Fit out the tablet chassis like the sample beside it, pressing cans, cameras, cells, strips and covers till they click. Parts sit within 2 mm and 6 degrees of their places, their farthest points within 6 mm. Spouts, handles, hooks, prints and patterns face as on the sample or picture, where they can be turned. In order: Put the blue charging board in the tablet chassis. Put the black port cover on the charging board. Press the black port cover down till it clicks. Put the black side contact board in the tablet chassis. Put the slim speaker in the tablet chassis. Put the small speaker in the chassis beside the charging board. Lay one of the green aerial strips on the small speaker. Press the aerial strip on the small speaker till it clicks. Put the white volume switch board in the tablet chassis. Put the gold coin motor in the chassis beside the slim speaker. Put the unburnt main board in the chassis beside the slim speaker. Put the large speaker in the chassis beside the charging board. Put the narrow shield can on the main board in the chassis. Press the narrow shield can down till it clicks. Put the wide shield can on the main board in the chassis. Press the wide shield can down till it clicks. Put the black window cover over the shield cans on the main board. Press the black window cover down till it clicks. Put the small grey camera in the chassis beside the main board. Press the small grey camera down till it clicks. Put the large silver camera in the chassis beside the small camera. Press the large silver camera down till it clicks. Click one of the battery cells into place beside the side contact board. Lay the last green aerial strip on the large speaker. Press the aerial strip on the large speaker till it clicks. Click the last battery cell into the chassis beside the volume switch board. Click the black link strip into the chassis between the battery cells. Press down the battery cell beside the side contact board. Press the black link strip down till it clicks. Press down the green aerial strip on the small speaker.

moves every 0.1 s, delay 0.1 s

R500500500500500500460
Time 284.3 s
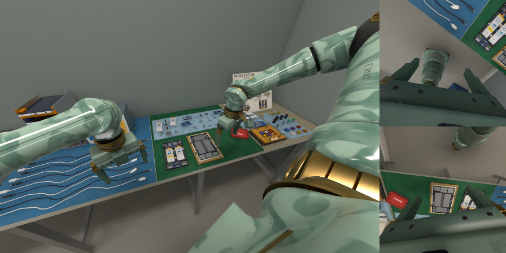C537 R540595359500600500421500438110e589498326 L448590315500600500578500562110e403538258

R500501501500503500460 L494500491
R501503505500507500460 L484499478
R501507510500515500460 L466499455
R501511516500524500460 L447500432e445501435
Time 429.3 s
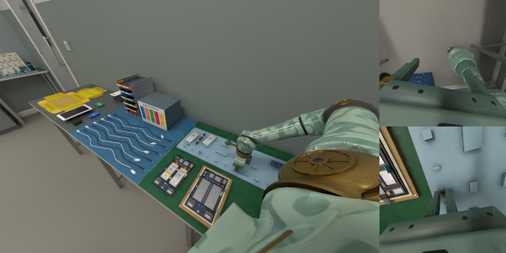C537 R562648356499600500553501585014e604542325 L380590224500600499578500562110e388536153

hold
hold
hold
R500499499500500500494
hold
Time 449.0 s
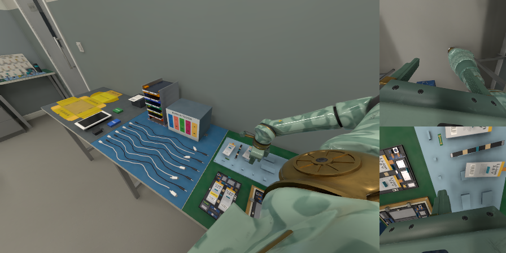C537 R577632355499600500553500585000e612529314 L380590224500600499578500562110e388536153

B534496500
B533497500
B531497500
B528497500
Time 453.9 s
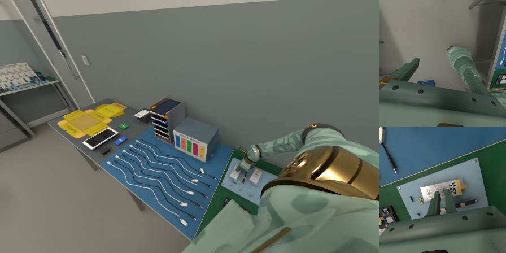C537 R575674373478596515562502579012e599562325 L378590227500600499578500562110e386537155

hold
hold
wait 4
R500504501
R499508502501500500500
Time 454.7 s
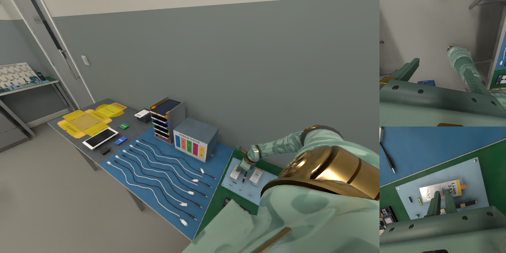C537 R575675373478596515562502578012e599563325 L378590227500600499578500562110e386537155

R499508501
R499505501
R500503500
R500502500
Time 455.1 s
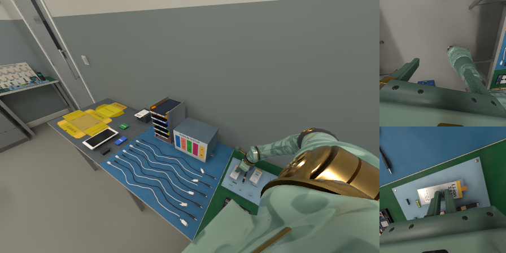C537 R575678374478596516562501578012e597566325 L378590227500600499578500562110e386537155

R500501500
hold
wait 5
R500499499
hold
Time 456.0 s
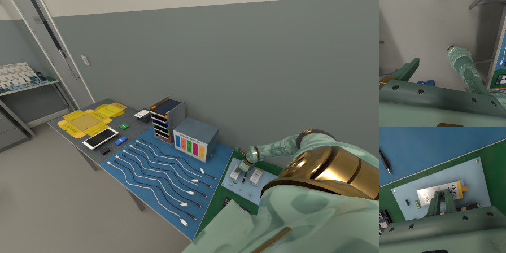C537 R575678374478596516562501578012e597567325 L378590227500600499578500562110e386537155

R501500499
hold
R500500500500500499488
hold
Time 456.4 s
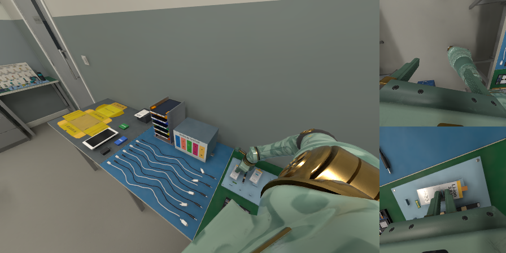C537 R575678374478596516562501578012e597566325 L378590227500600499578500562110e386537155

R500499500500500500500
hold
hold
Re498497504
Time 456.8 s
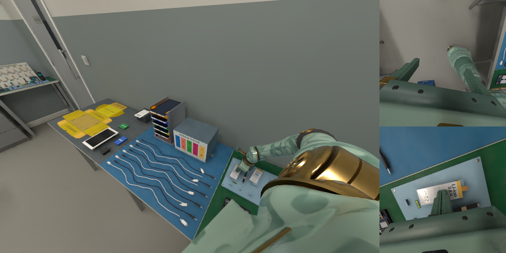C537 R575678374478596516562501578000e597566325 L378590227500600499578500562110e386537155

Re495495508
Re494494509
R500499501e494494508
Re494495508
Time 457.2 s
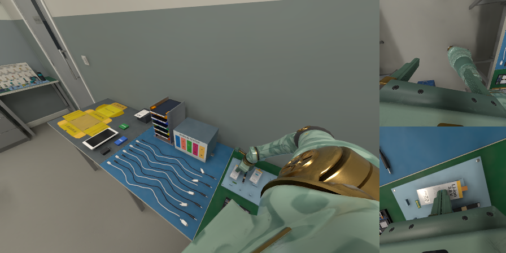C537 R575679374478596516562501578000e596565327 L378590227500600499578500562110e386537155

hold
Re495495507
Re494495508
Re493495508
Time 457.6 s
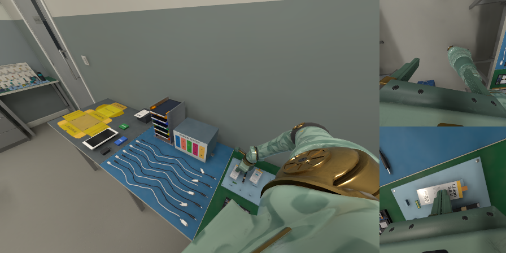C537 R575679374478596516562501578000e593563330 L378590227500600499578500562110e386537155

hold
Re494496506
R501499500
R501496500
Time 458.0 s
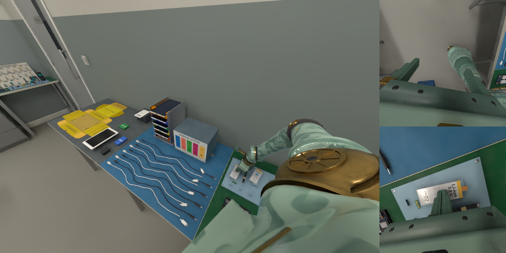C537 R575679374478596516562501578000e591561332 L378590227500600499578500562110e386537155

R501492496
R501484491500499500500
R502482481
R503487468500499500500
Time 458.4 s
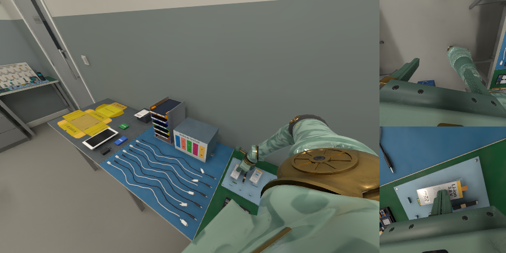C537 R575675372478596516562501579000e593557333 L378590227500600499578500562110e386537155

R504494456500499500500
R505498449500498500500
R505499446
R505499444499498501500
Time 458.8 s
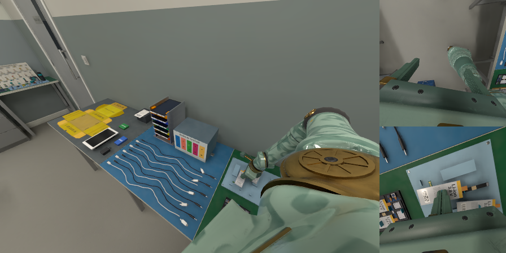C537 R577672356479596516560500580000e599550330 L378590227500600499578500562110e386537155

R504499445499498501500e513497485
R505499445500498500500
R506499445500498500500
R504499445500498500500
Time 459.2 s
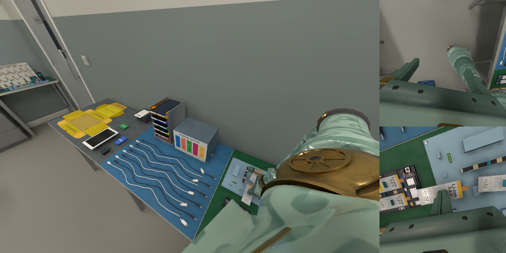C537 R580672333478596515558500581000e604548325 L378590227500600499578500562110e386537155

R505499445499498500500
R505499445499498500500
R505500445500498501500e501516494
R505500444500498501500
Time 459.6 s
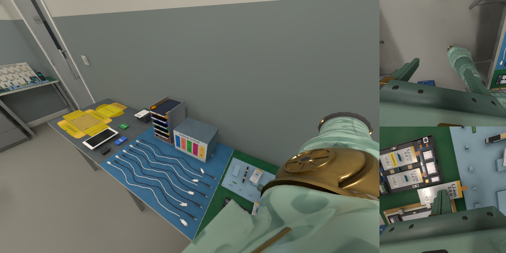C537 R582672310478597514556500583000e604551324 L378590227500600499578500562110e386537155

R506500447500498500500
R504502455
R503506466499499500500
R502510478499499500500
